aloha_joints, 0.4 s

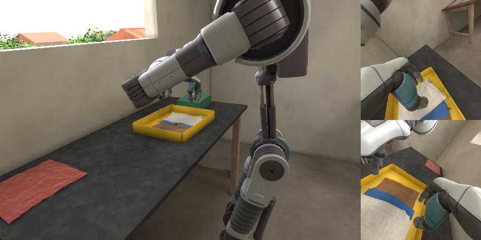R joints 38 77 -43 91 115 -67 -76, 534 -506 170, 0 1 -100, 24 97 0, 50, tips 21 23 153, 30 93 155, 6 93 155. L joints 67 -11 -87 88 67 -60 -10, 342 -460 170, -1 0 -100, 25 97 0, 49, tips 21 -24 153, 30 -93 155, 6 -93 155. Torso joints 570. Base. Camera -4 922 565, 28 -90 -35, -96 -29 -3
[1.172, -0.185, -1.516, 1.534, 1.170, -1.050, -0.171, 0.41, 0.021, -0.024, 0.153, 0.030, -0.093, 0.155, 0.006, -0.093, 0.155, 0.667, 1.336, -0.758, 1.596, 2.005, -1.169, -1.327, 0.42, 0.021, 0.023, 0.153, 0.030, 0.093, 0.155, 0.006, 0.093, 0.155, 0.570, 0.000, 0.000, 0.000]

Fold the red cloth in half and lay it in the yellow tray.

[1.175, -0.116, -1.499, 1.578, 1.196, -1.056, -0.205, 0.42, 0.021, -0.023, 0.153, 0.029, -0.093, 0.155, 0.006, -0.094, 0.155, 0.707, 1.273, -0.764, 1.603, 1.940, -1.178, -1.254, 0.43, 0.021, 0.022, 0.153, 0.030, 0.094, 0.155, 0.006, 0.094, 0.154, 0.570, 0.000, 0.000, 0.000]
